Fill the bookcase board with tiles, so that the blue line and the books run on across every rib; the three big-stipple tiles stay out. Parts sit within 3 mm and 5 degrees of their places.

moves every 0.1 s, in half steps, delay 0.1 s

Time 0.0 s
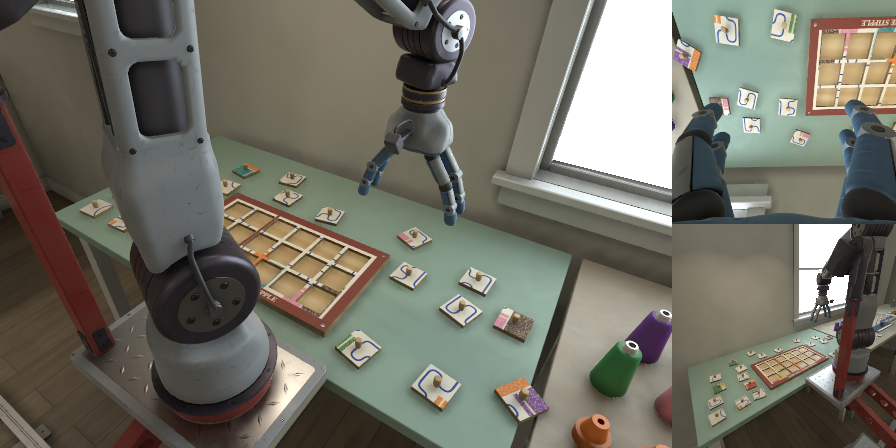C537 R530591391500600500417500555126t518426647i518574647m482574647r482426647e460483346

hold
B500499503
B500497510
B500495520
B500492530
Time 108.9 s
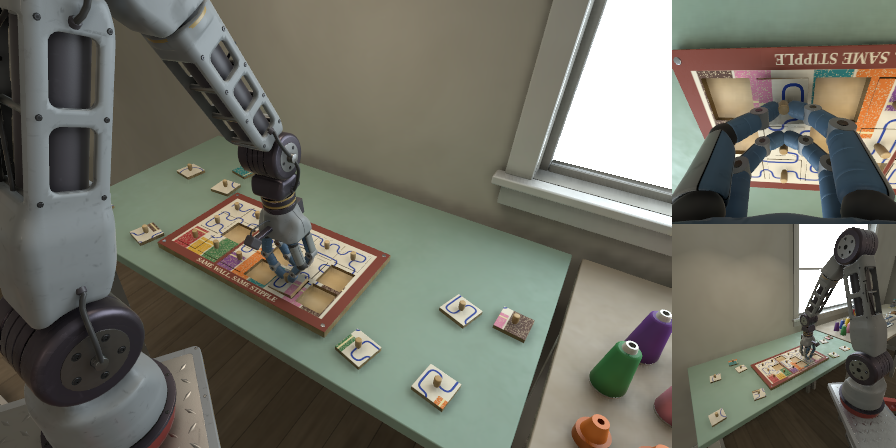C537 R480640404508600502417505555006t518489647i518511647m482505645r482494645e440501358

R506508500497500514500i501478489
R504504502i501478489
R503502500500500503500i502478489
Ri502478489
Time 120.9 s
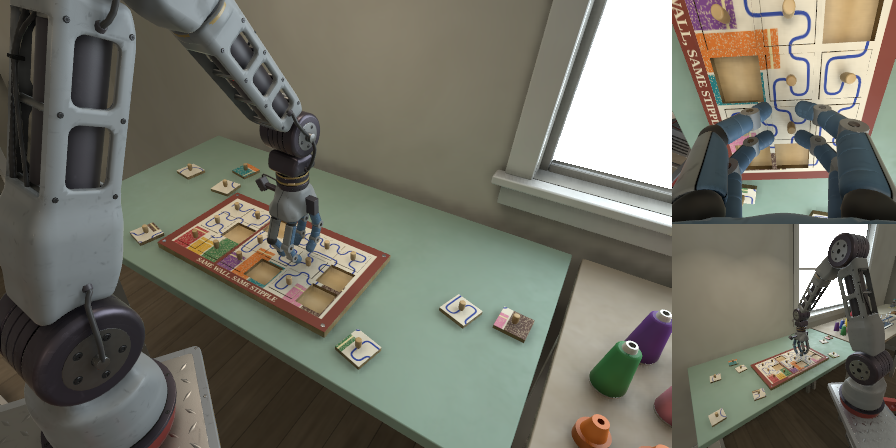C537 R482636413500600500558500581024t518480647i518520646m482520646r482480647e443503362

R560500395500512500500
R563500392500512500500
R565502391499512499500
R565500391499512499500
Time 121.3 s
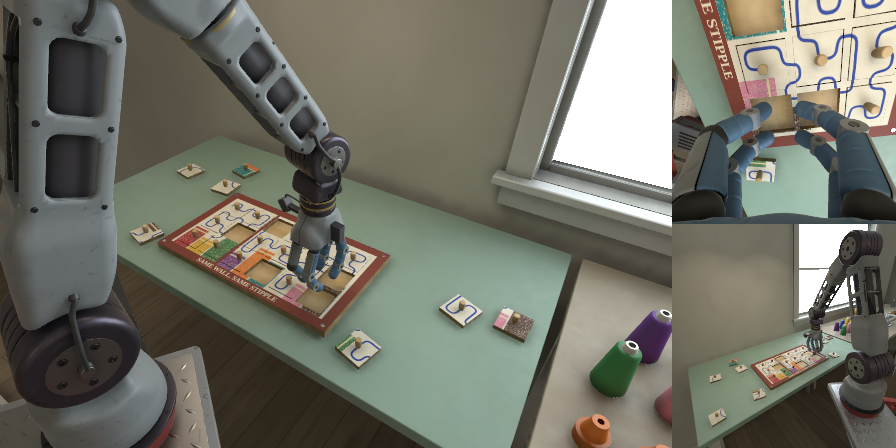C537 R494636392499600501564500576024t518480647i518520646m482520646r482480647e446502353

R562500393499512499500
R557500400499512499500
R550504418497508500500
R539508436497506500500
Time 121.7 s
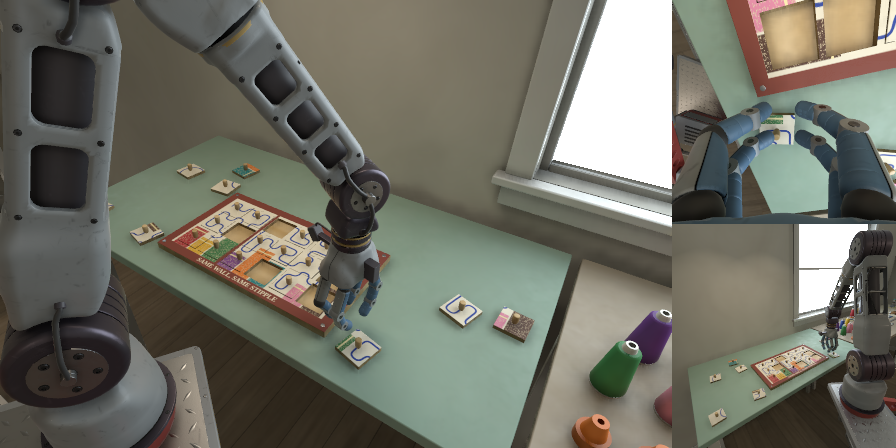C537 R507636370500600501571499571024t518480647i518520646m482520646r482480647e450501345

R526514460499504499500
R514516476
R506512492
hold
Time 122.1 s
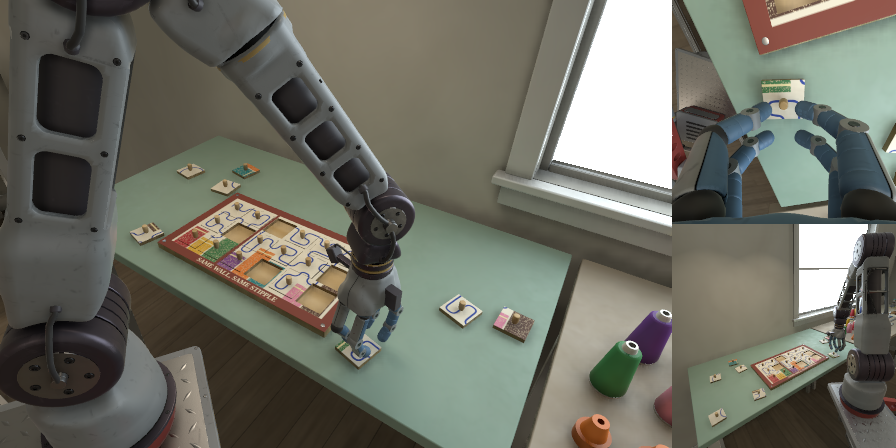C537 R513638361500600501573500568024t518480647i518520646m482520646r482480647e455503343

R500500500
hold
R500502500t500502500i500499500m500499500r500502500
R500514500t500505500i500496500m500495500r500505500
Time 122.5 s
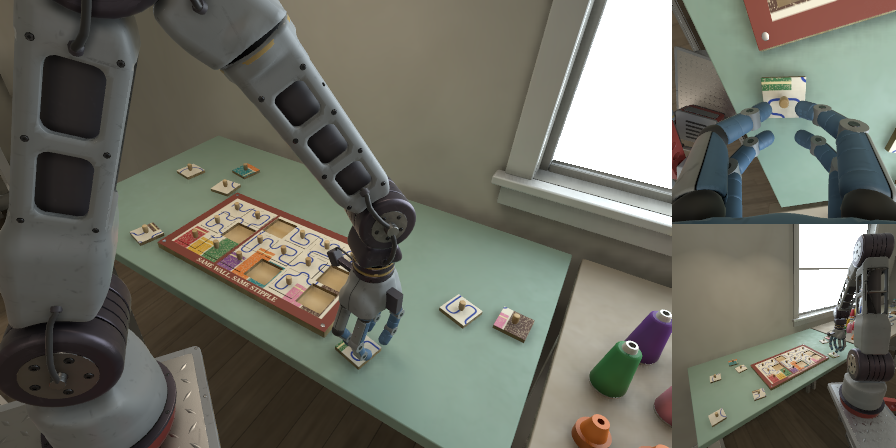C537 R513639360500600500573500568024t518480647i518520646m482520646r482480647e455503343

R501524499t500505500
R501526499t500505500i500496500r500505500
R500518500500502500500t500505500i500496500m500495500r500506500
R500510500t500505500i500496500m500495500
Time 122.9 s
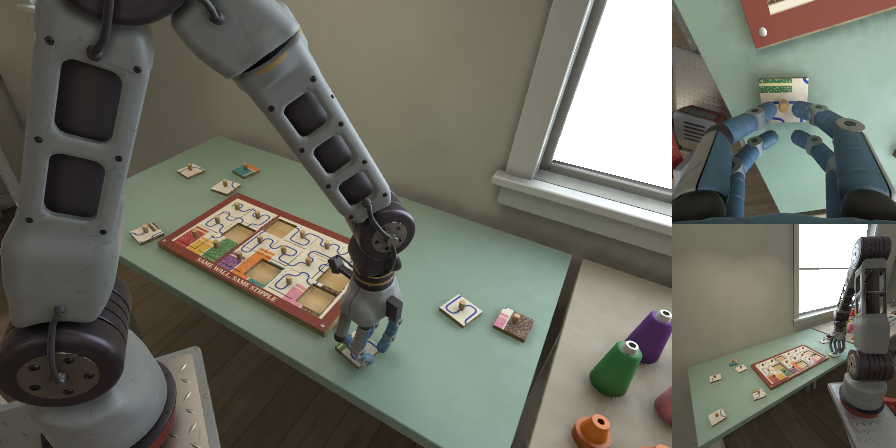C537 R513643360500600500573500568014t518486647i518516646m482515646r482485647e459504344

Rt500505500i500496500r500506500
Rt500501500i500501500m500495500r500506500
R500500500i500501500m500495500r500506500
Rm500495500r500505500
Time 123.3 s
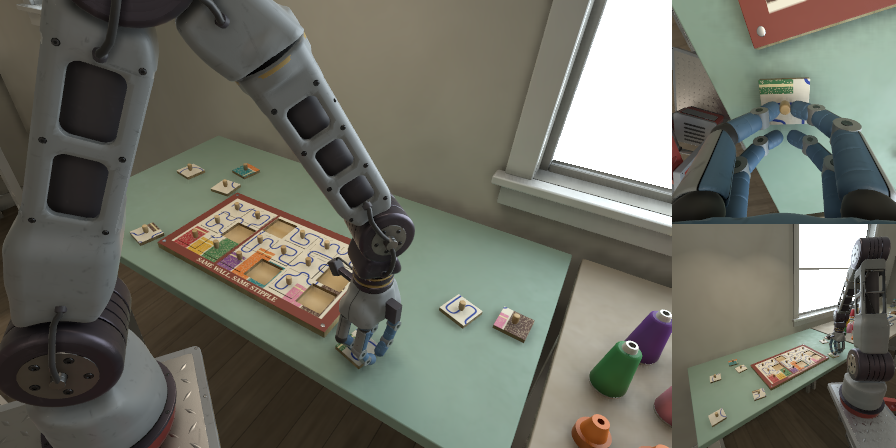C537 R513644360500600500574500568010t518489647i518515647m482510647r482492647e460505344

Rm500495500
Rt500505498i500494498m500496498r500506497
Rt500510496i500487495m500489494r500513493
Rt500514493i500480491m500482489r500520488
Rt500514494i500480491
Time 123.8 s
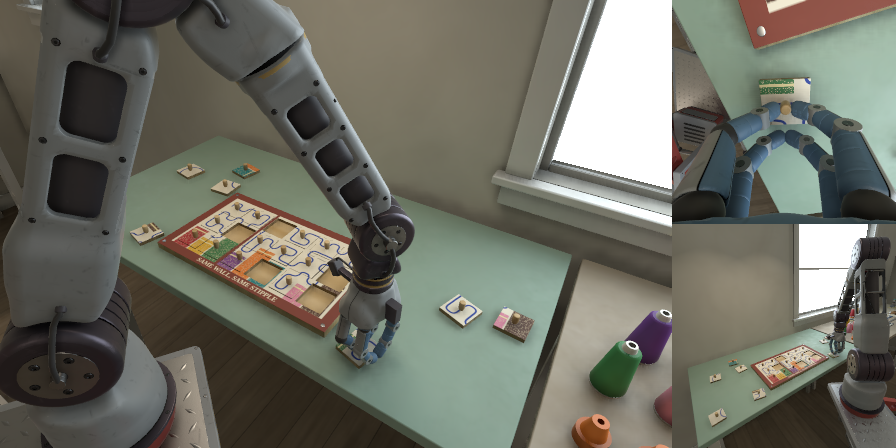C537 R513644360500600500574500568008t518490646i518514646m482507646r482495647e460505344

Rm500482491
hold
R500498500
R500486500m500482491
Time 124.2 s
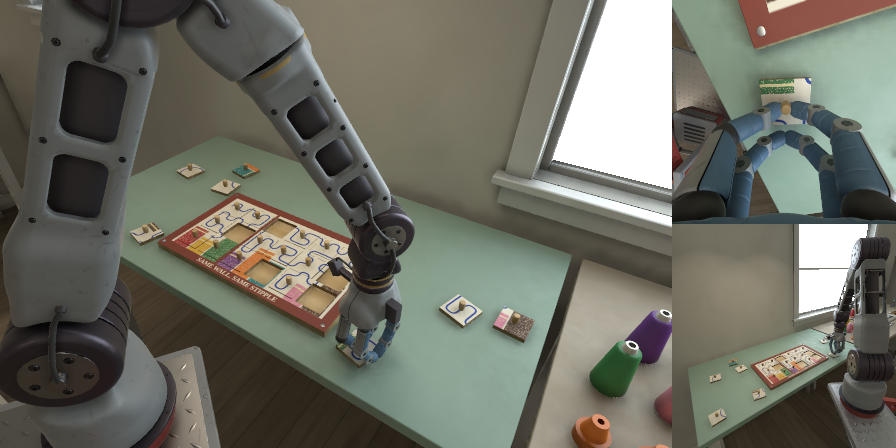C537 R513644360500600500574500568006t518492646i518514646m482507646r482496646e460505344

R499470501500498500500
R494456508499494501500
R487450521499488501500
R473458541497476500500
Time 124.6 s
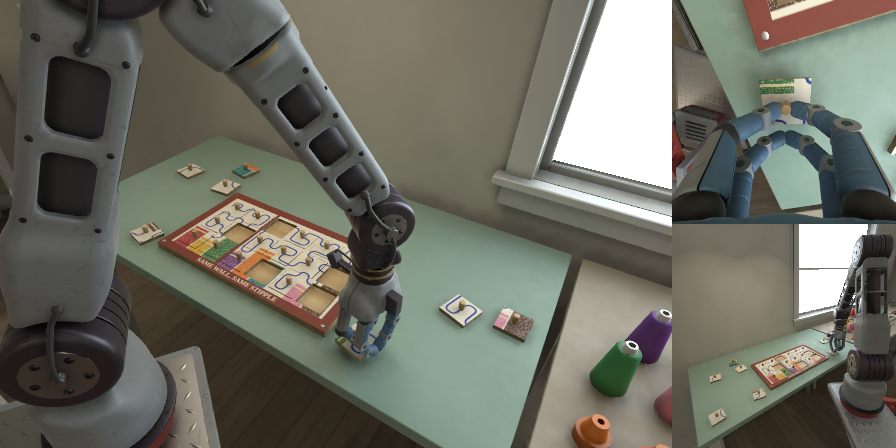C537 R513638360500600500572500569006t518492646i518514646m482507646r482496646e455503343

R458472561497462500500
R443488583497450500500
R431496597497442500500
R424498606497436500500
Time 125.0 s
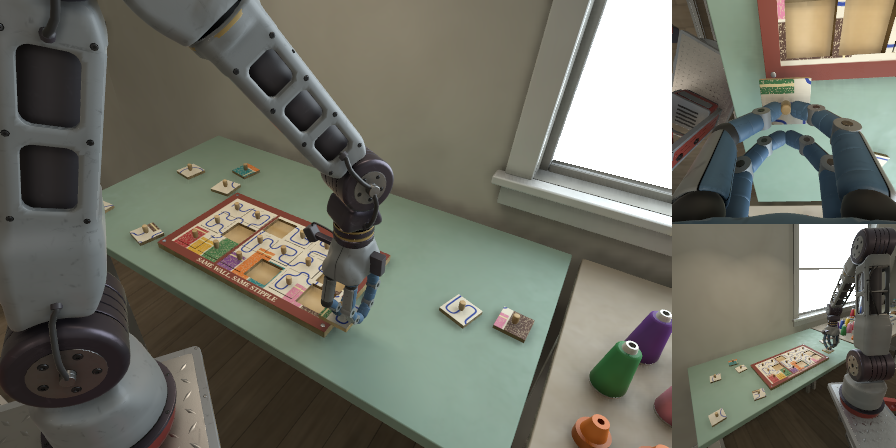C537 R505632372501600498553502585006t518492646i518514646m482507646r482496646e446500345

R421500612499432499500
R416500616499430499500
R415500614497430497500
R414500616497430497500
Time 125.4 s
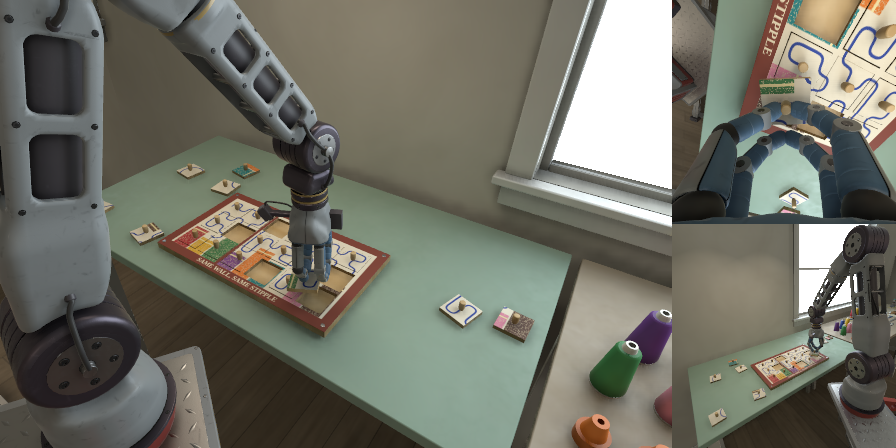C537 R488632395504600496509504600006t518492646i518514646m482507646r482496646e440500352

R414500616499430499500
R411500616499432499500
R411500613500432497500
R414502610500434497500
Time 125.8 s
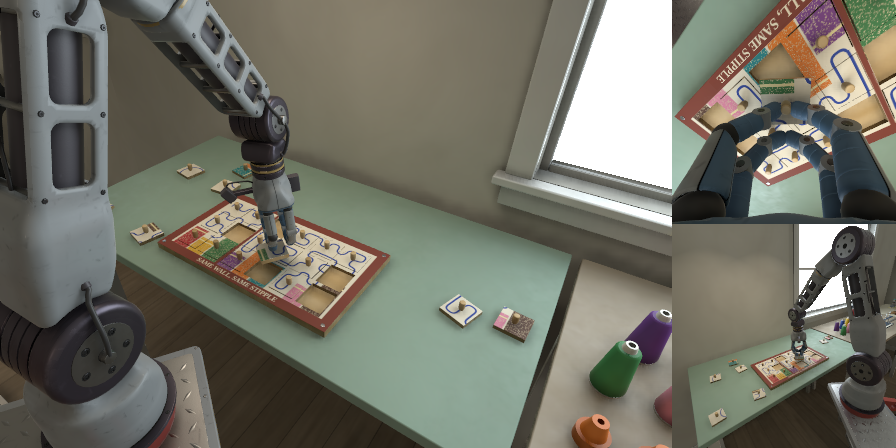C537 R470632418508600496461507592006t518492646i518514646m482507646r482496646e435501362

R418502603501438499500
R430504587501448499500
R445508564501460499500
R467514541501474499500
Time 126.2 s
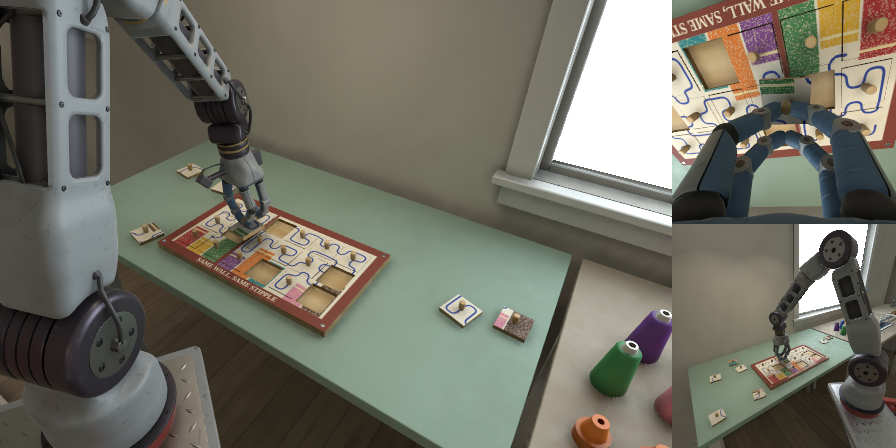C537 R453632439512599500426508567006t518492646i518514646m482507646r482496646e430504372

R481518523503484500500
R493512510
hold
hold
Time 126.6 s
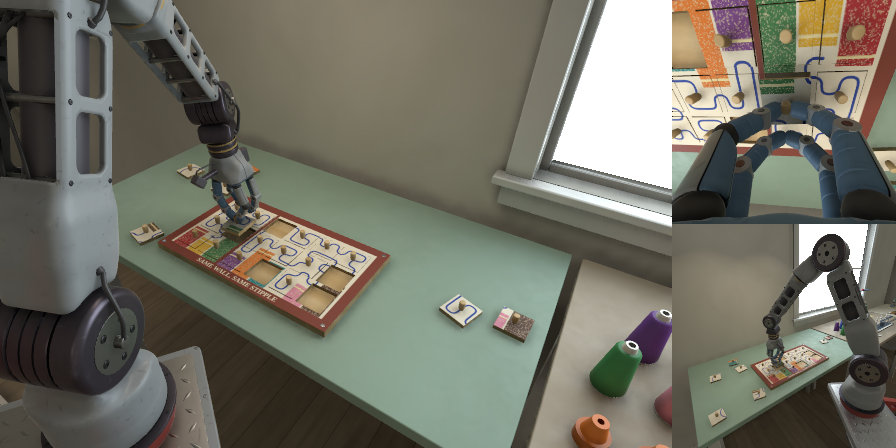C537 R448635445512599503418508557006t518492646i518514646m482507646r482496646e428506377

R500500500
R500502500
R499510499
R499520499
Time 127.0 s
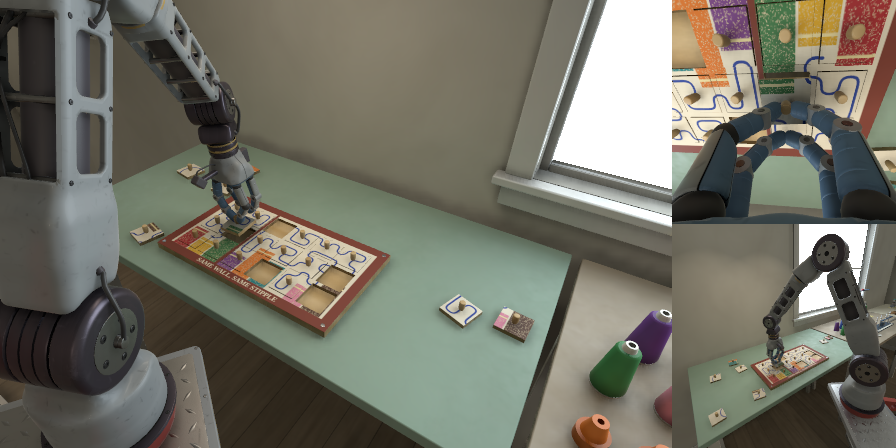C537 R448635445512599503418508557006t518492646i518514646m482507646r482496646e428506377

R499522499
R499518499
R497510500
R496506501
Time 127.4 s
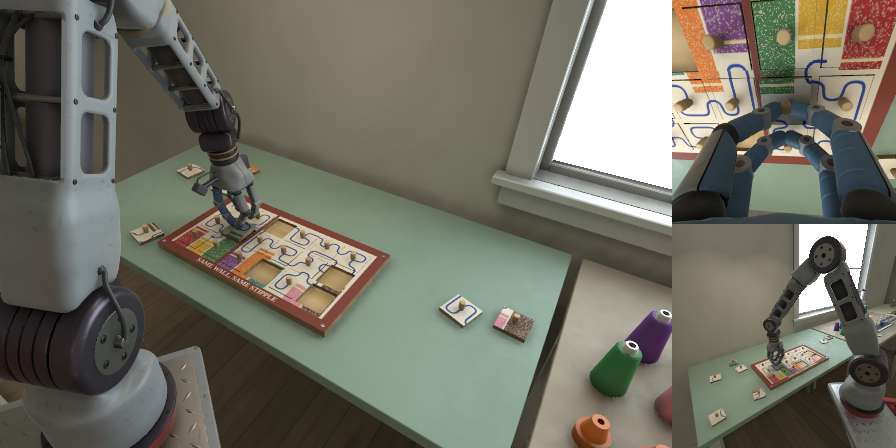C537 R448639444512599503418508557006t518492646i518514646m482507646r482496646e429507379

R500506500498500507500
R506512500497500514500
R507512502497500517500
R506510503498500515500
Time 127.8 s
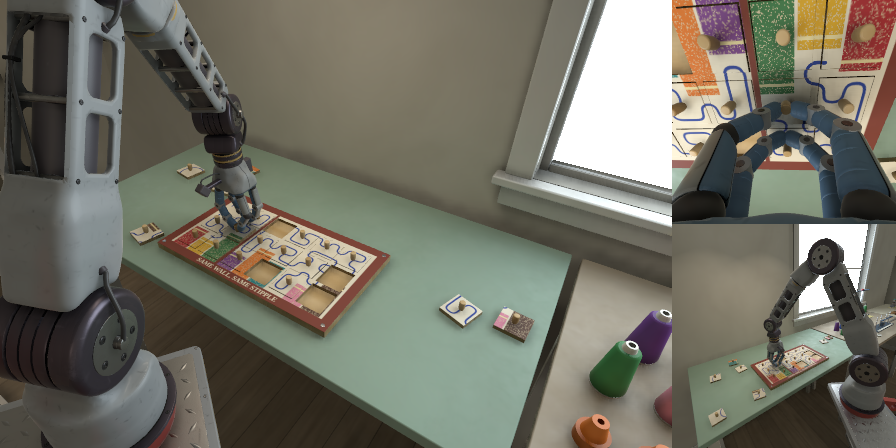C537 R448641444506600501418504557006t518491646i518514646m482507646r482496646e430508381

R506506500498500510500
hold
R500500500
hold
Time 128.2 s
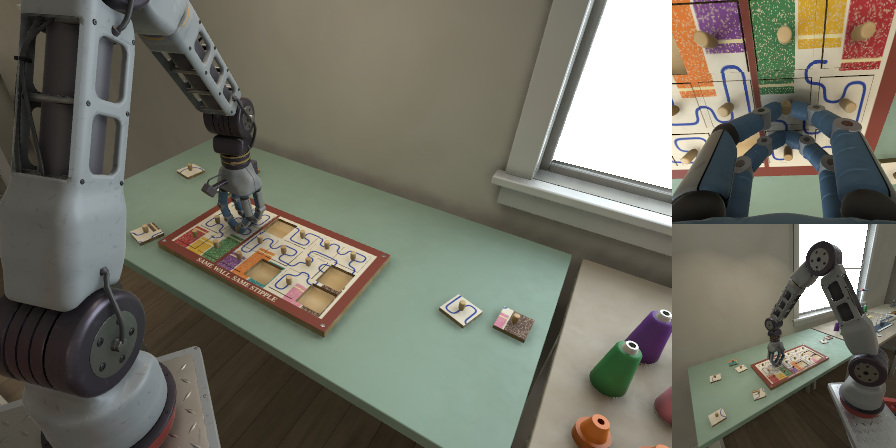C537 R449642445500600500418500557006t518492646i518514646m482507646r482496646e433510382

Rt500510495i500485494m500486493r500514493
Rt500503498i500495498m500495498r500505498
R500498500t500499500i500501500m500501500r500499500
hold
Ri500501500m500501500
Rt500499500r500500499
Rt500497500i500502500m500502500r500498500
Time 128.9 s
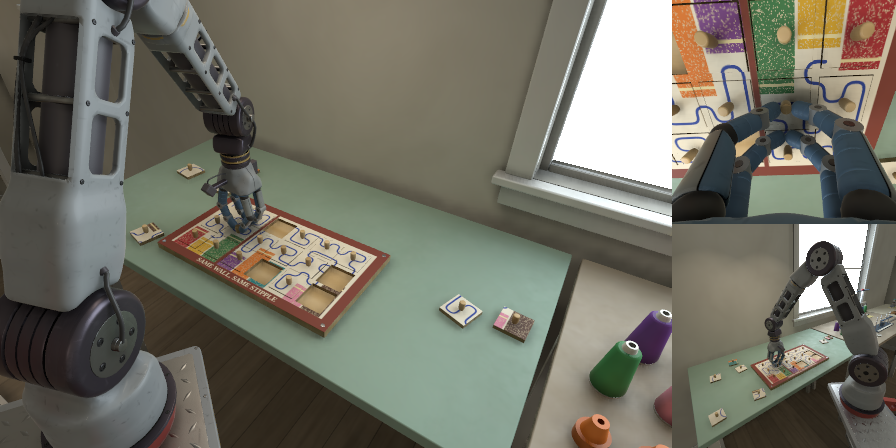C537 R449642445500600500418500557010t518490647i518516646m482509646r482494646e433510382

R500496500t500492500i500507500m500507500r500491500
R500492500t500491500i500509500m500510500r500487500
R500484500i500507500
R497478500500498500500i500503500m500506500
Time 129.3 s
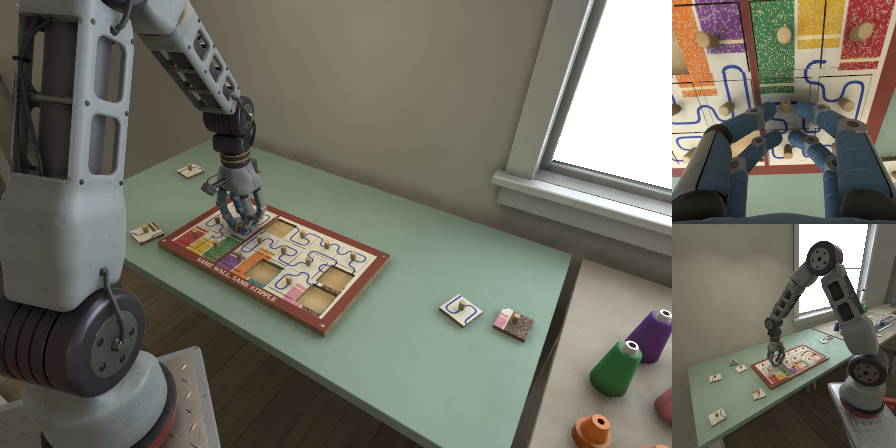C537 R449641445500600500418500557022t518483647i518521646m482514646r482488646e433509382

R490476501500492500500i500499500r500496501
R477482502500484500500i500498500
R453488505500470500500i500497500
R426492506500452500500i500497500
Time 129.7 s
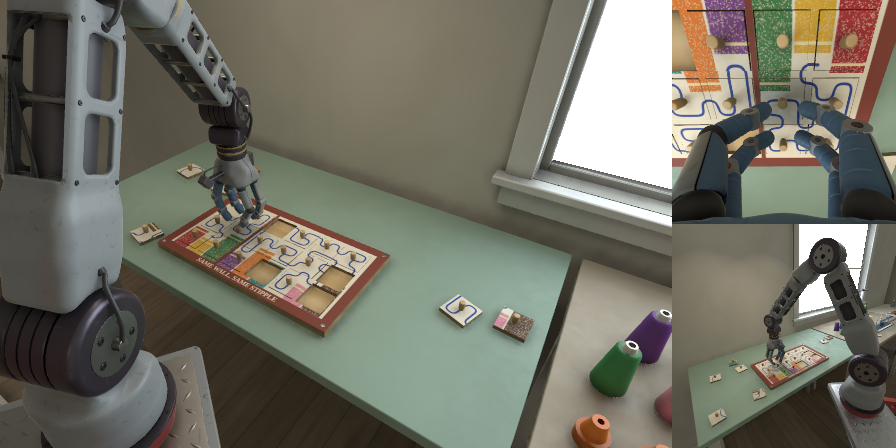C537 R447637445500600501415500552027t518480647i518523646m482519646r482480647e431508379

R402496506500436500500
R387498507499424501500
R375500507499418501500
R371500505500414500500
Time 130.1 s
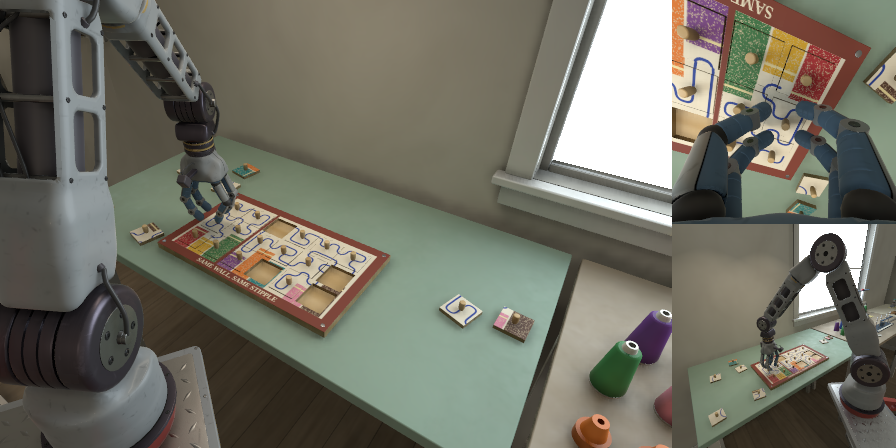C537 R428635446500600500401500512024t518480647i518520646m482520646r482480647e423507378

R373500501500416500500
R383502500499420501500
R402504498500434503500
R425508499500450503500
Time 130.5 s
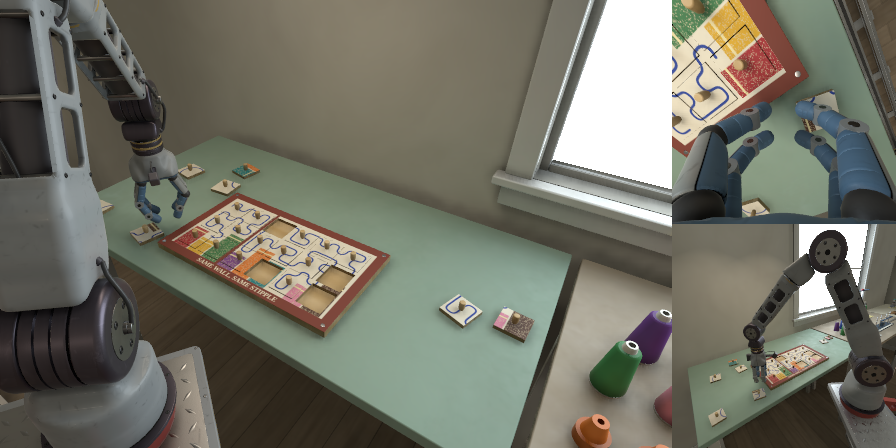C537 R402636446501600500411501455024t518480647i518520646m482520646r482480647e412507379

R452512498501468501500
R473516500500482500500
R489512500500492500500
hold
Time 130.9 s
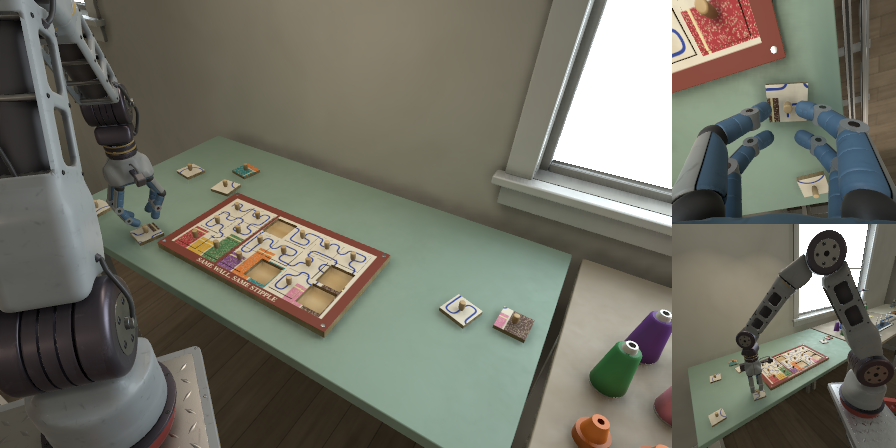C537 R391638446501600500426501433024t518480647i518520646m482520646r482480647e407509381

hold
hold
R494504505
R488510508500500503500
R490518507
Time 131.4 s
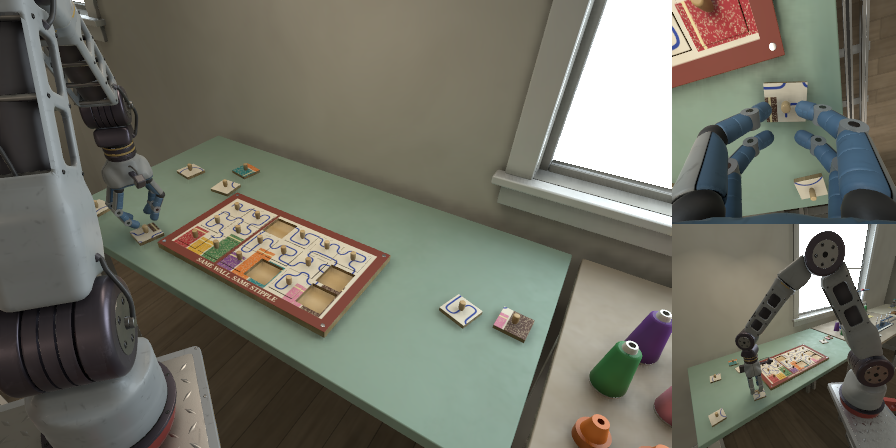C537 R390639446500600500427500432024t518480647i518520646m482520646r482480647e407509382

R497522503
R500522500
R500514500
hold
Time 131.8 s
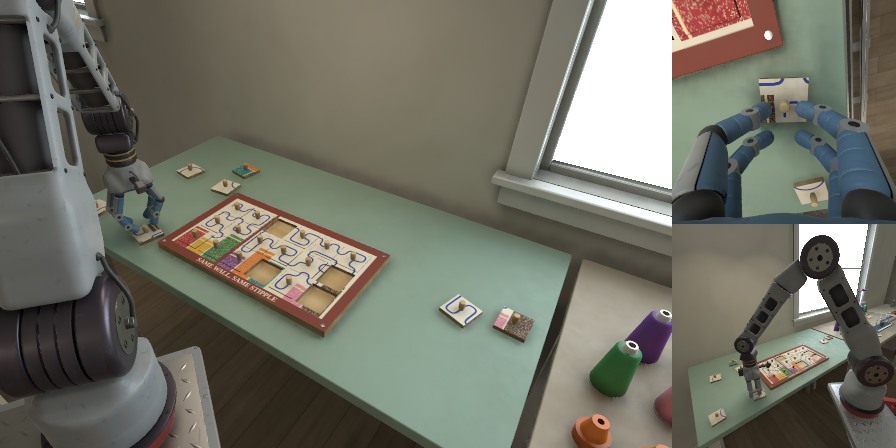C537 R389643447499600500427499432024t518480647i518520646m482520646r482480647e406511385

hold
R500500500
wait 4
R500500497
hold
hold
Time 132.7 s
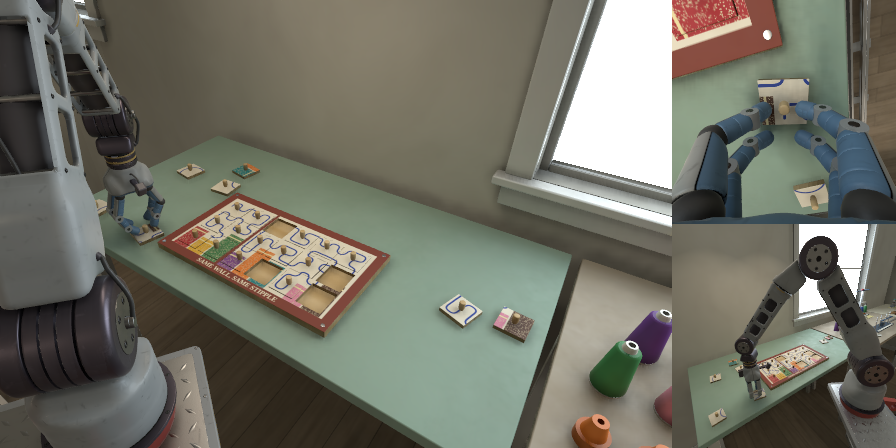C537 R388644447499600500427499432024t518480647i518520646m482520646r482480647e406511385

hold
Rt500504500i500497500m500497500r500504500
Rt500505500i500495500m500496500r500506500
Rt500505500
Rt500505500i500495500m500496500r500506500
Rt500505500i500495500m500496500r500506500
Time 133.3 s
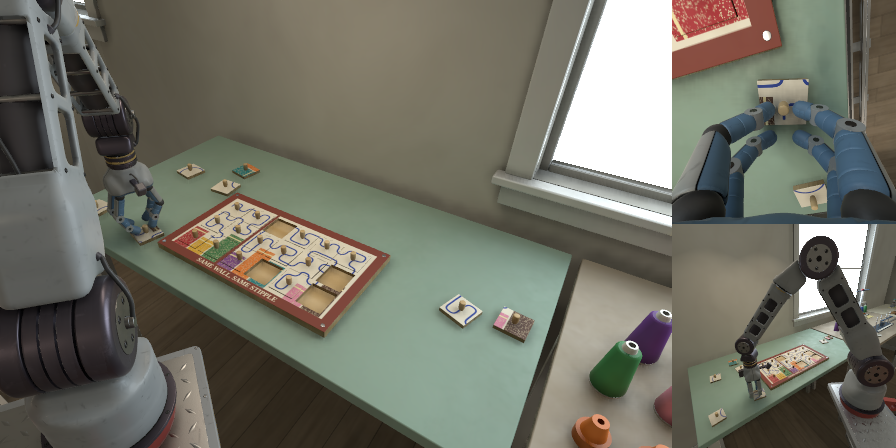C537 R388644447499600500427499432016t518484647i518516646m482517646r482484647e406511385

Rt500505500i500495500m500496500r500506500
Rt500505500i500495500m500496501r500506500
Rt500500499i500500499m500496501r500506500
Ri500500499m500495500
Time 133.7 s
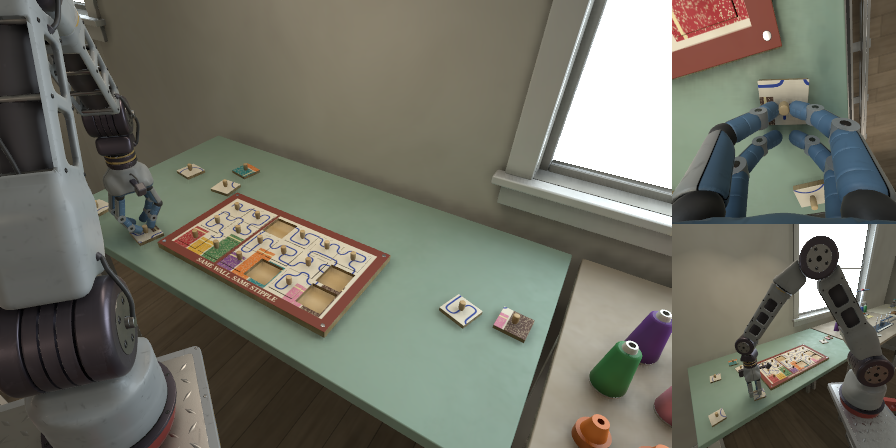C537 R388644447499600500427499432009t518488647i518513647m482513646r482491647e406511385

Rm500494499r500504499
Rm500494500
Rt500505498i500492497m500493496r500508496
Rt500510496i500485494m500486493r500515492
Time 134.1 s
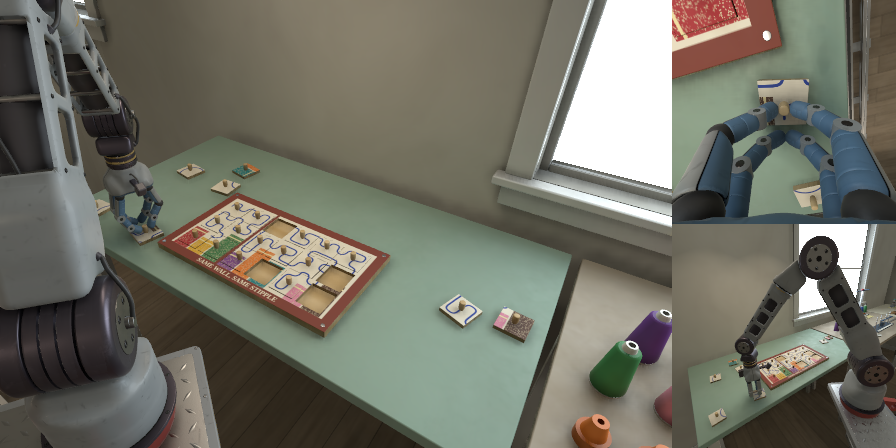C537 R388644447499600500427499432011t518487646i518514646m482508647r482494647e406511385

Rt500514494i500480491m500481489r500521489
Rm500482490
Ri500482492r500519490
hold
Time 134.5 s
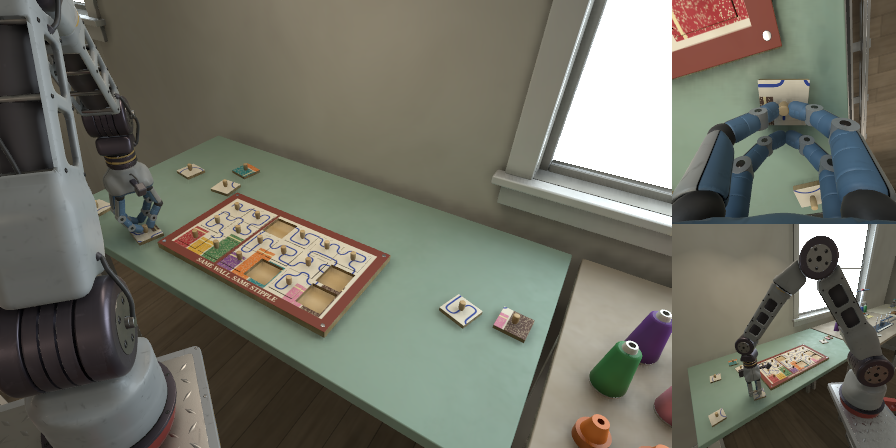C537 R388644447499600500427499432006t518489646i518512646m482507646r482496646e406511385

hold
R500486500
R501470501500502500500
R511454498500508500500
R526452492500518500500
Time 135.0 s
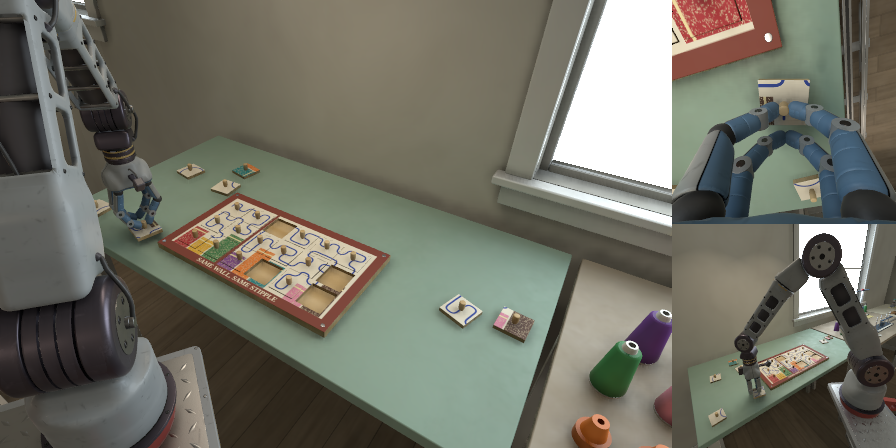C537 R389640447499600500426500432006t518489646i518512646m482507646r482496646e406510383

R550458486501534499500
R576472479501552499500
R603486470501570499500
R620494462503584497500
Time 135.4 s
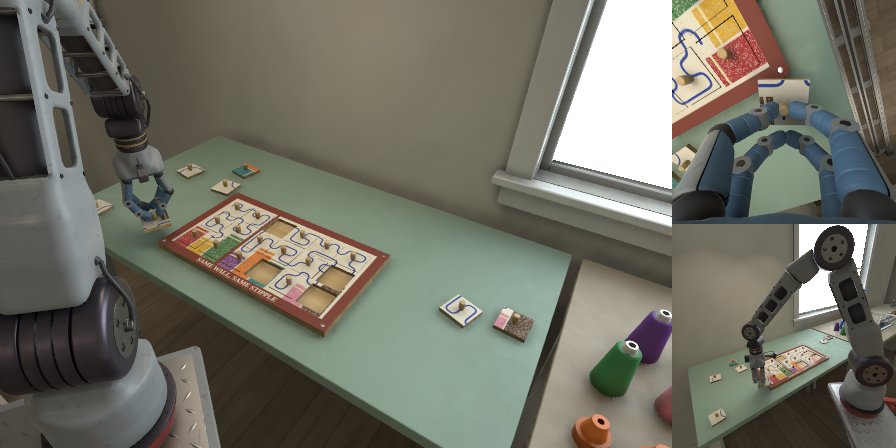C537 R401632444500600501410500456006t518489646i518512646m482507646r482496646e412506375

R632500457503592497500
R638500454502596496500
R640500451500596494500
R639500447502598493500
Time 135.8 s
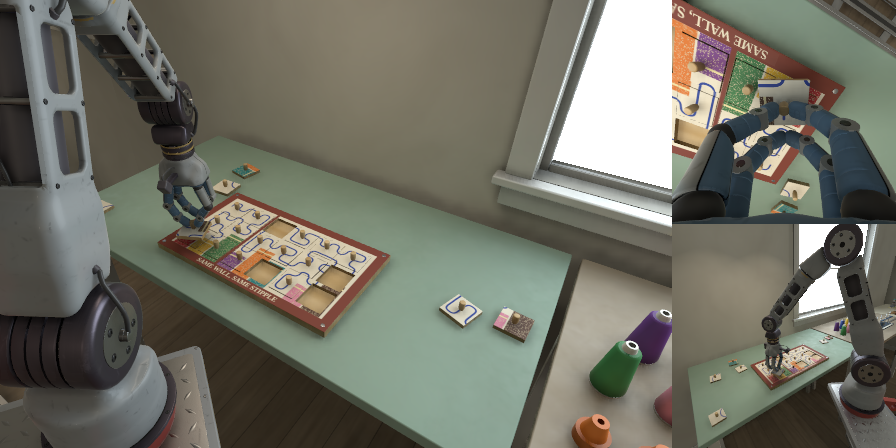C537 R428632435502600502402502520006t518489646i518512646m482507646r482496646e421502368

R638500446500598494500
R638500446500598494500
R636500444499596493500
R634498441497596494500
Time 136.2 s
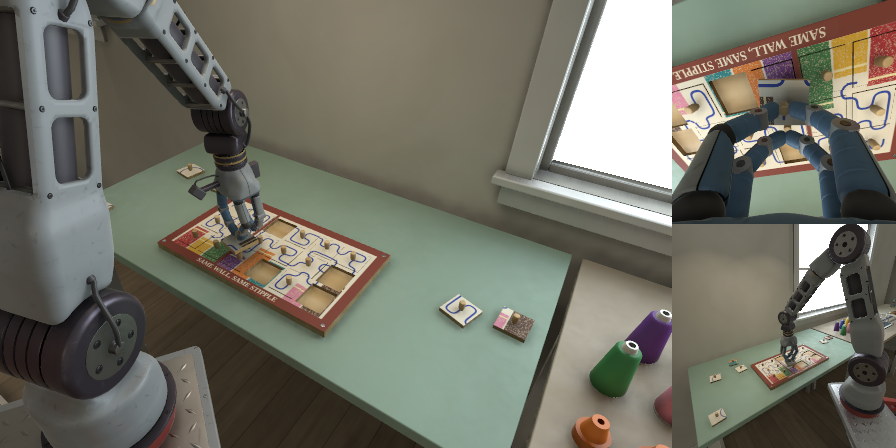C537 R457632424506600500438504578006t518489646i518512646m482507646r482496646e430501363

R631498441497598494500
R630500440495598494500
R622500444495594494500
R612502448496588496500
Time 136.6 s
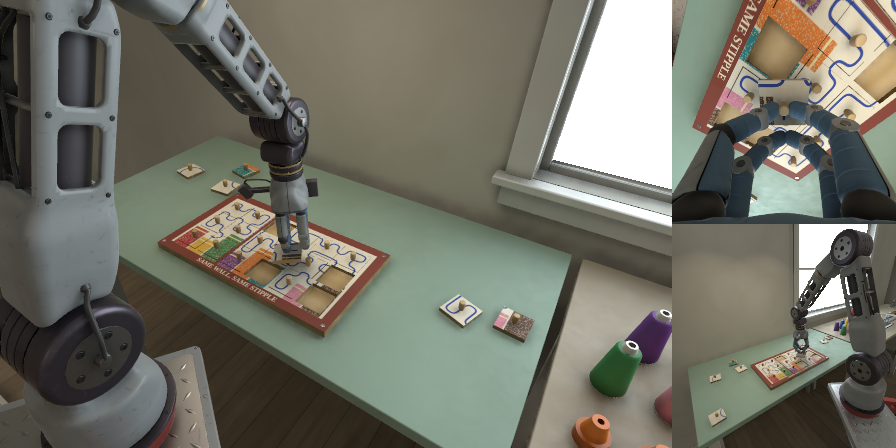C537 R484632411506600493502507600006t518489646i518512646m482507646r482496646e439502361

R594502457497572497500
R573508467496556498500
R546514479496536498500
R524518488497520497500
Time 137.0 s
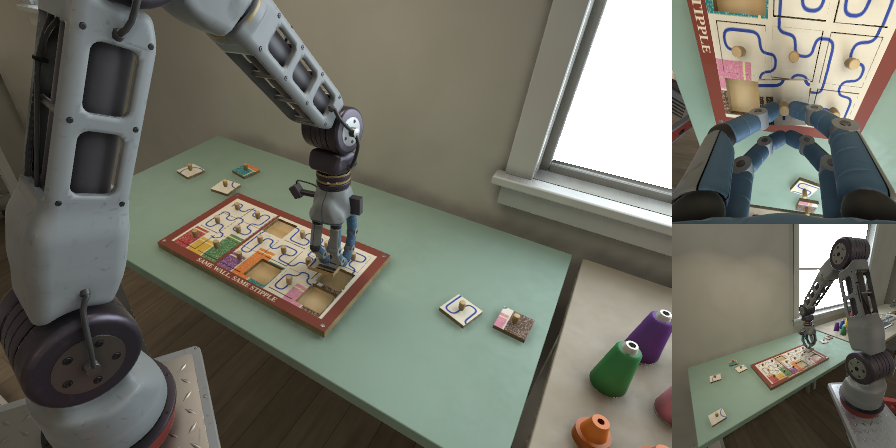C537 R501633403503599489548509587006t518489646i518512646m482507646r482496646e450505362

R510512496500508497500
hold
R500502500500500500500
hold
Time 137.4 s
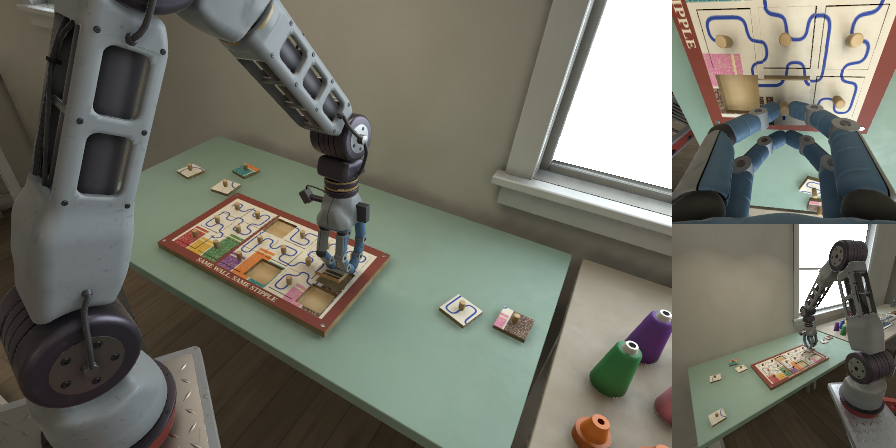C537 R504635402503599488553508584006t518489646i518512646m482507646r482496646e453506363

R500502500
R503510500
R504520502
R503522500
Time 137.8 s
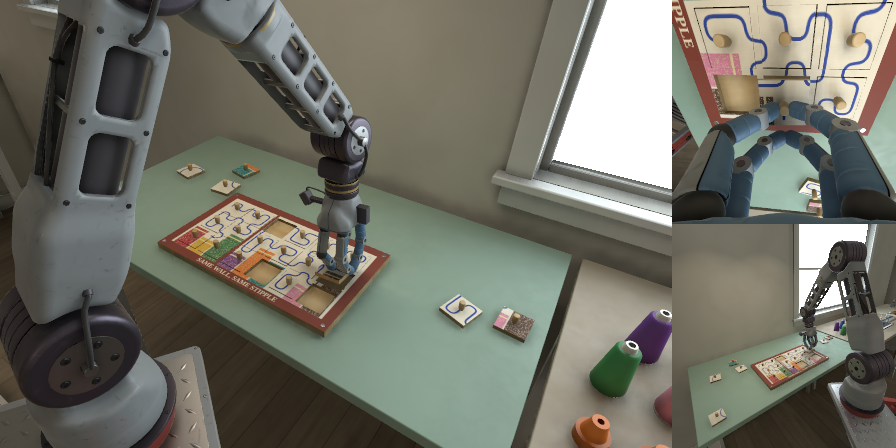C537 R504636402503599488553508584006t518489646i518512646m482507646r482496646e453507364

R500518500
R500510503
R500506503
R500506500507500502500
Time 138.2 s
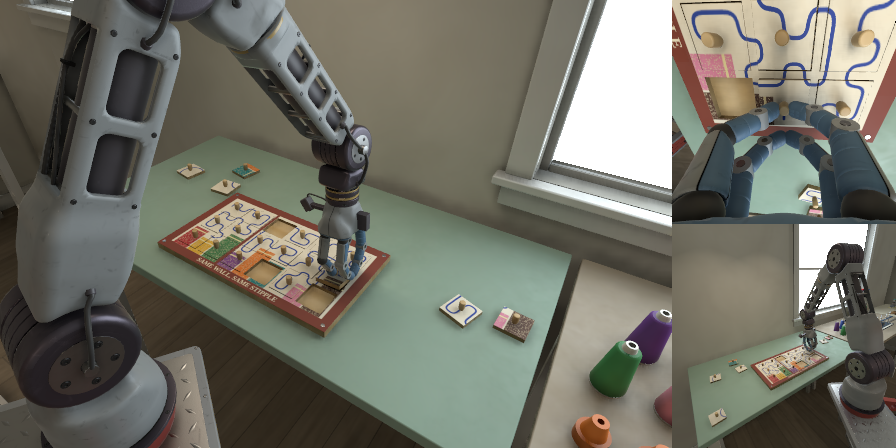C537 R504640402503599488553509584006t518489646i518512646m482507646r482496646e455508366

R502512496515500502500
R502512493520500504500
R500510494514500503500
R502504496508500503500
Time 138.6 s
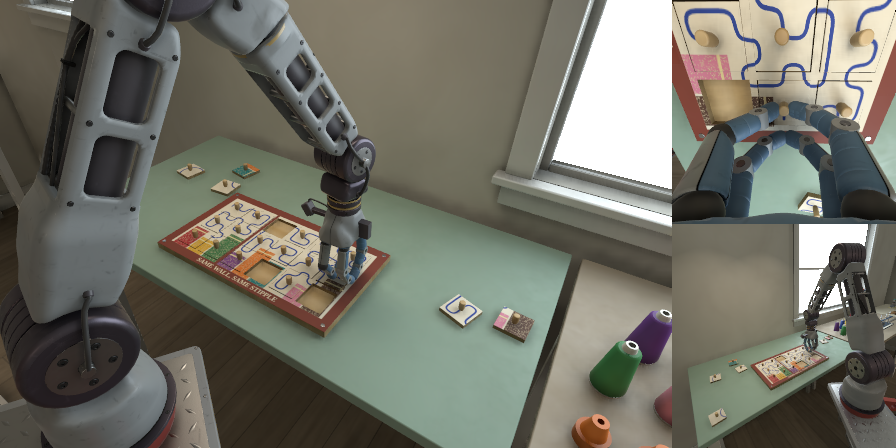C537 R504642402501600498553501585006t518489646i518512646m482507646r482496646e456508364

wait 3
Rt500506498i500491497m500491496r500510496
Rt500499500i500499500m500499500r500501500
R500498500i500501500m500501500r500499500
hold
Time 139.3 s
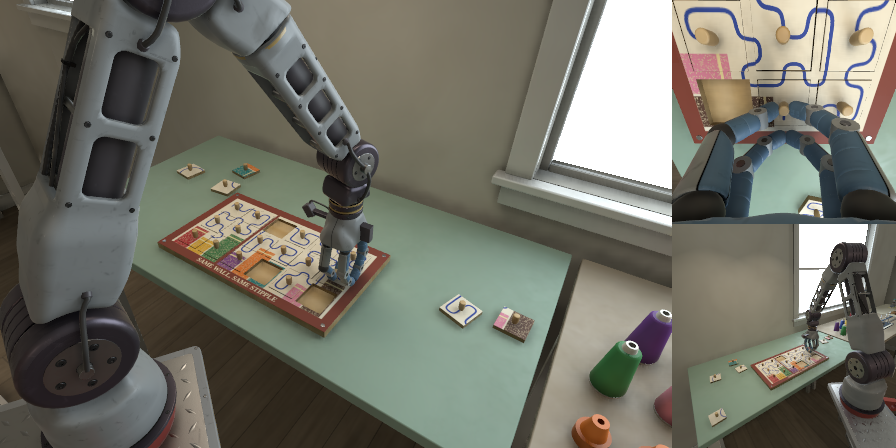C537 R504642402500600500553500585008t518488646i518512646m482508646r482495647e457507362

Rt500500499i500501499m500500499r500499499
Rt500499499m500501499
R500498500t500495500i500505500m500504500r500495500
R500494500t500491500i500509500m500510500r500489500
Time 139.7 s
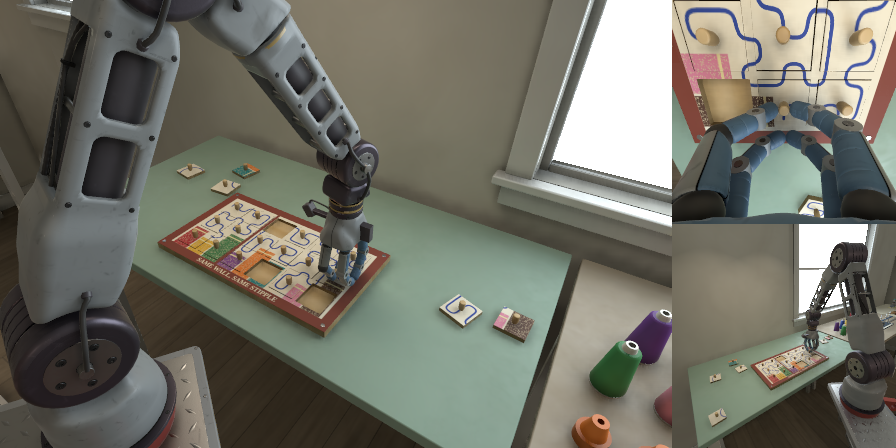C537 R504642402500600500553500585011t518487646i518514646m482509646r482494646e457507362

R500484500t500493501i500508501m500510501r500487501
R500476500t500497501i500504501
R510476496500502500500i500500501
R524482491500504500500i500498500
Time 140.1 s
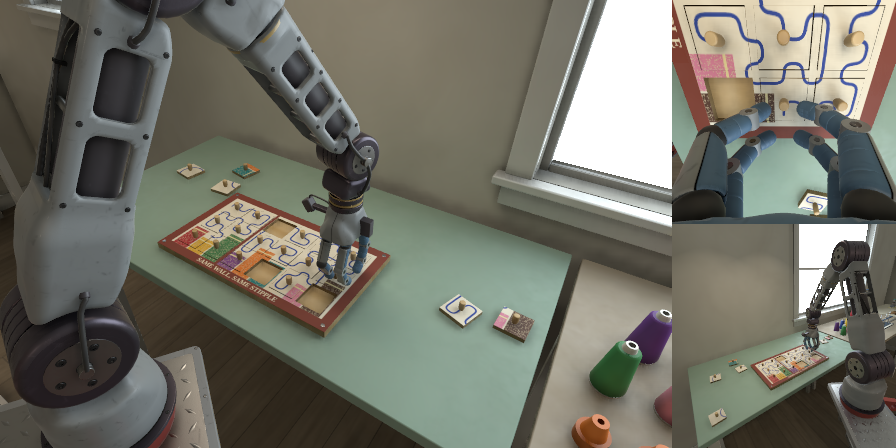C537 R504638401500600500553500585026t518479647i518522647m482519647r482482647e455506361

R549488482500508500500
R569492474500512500500i500499500
R595496467500518500500
R610498460500520500500
